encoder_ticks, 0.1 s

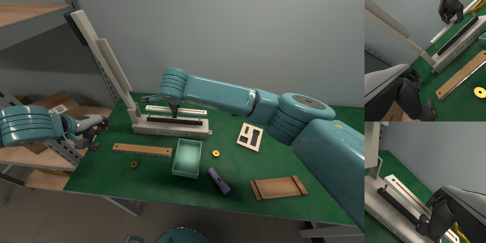R joints 85 3 -82 83 40 -90 80, 554 49 117, -1 0 -100, 100 -5 -1, 8, tips 18 31 106, 18 62 108, 6 45 63. L joints 112 81 -118 139 45 -60 68, 418 295 108, 0 0 -100, -100 5 0, 27, tips 17 -18 107, 17 -75 108, 7 -44 74. Torso joints 280. Base. Camera 157 4 513, 66 3 -75, 5 -100 0
3018,2080,1115,2994,2500,1027,2958,8,18,31,106,18,62,108,6,45,63,3322,2964,703,3627,2564,1361,2827,27,17,-18,107,17,-75,108,7,-44,74,280,0,0,2048

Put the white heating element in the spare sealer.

3012,2062,1111,2972,2489,1037,2961,0,18,34,105,19,55,105,6,44,63,3323,2965,704,3628,2564,1361,2826,26,16,-18,107,17,-75,108,7,-43,73,280,0,0,2048
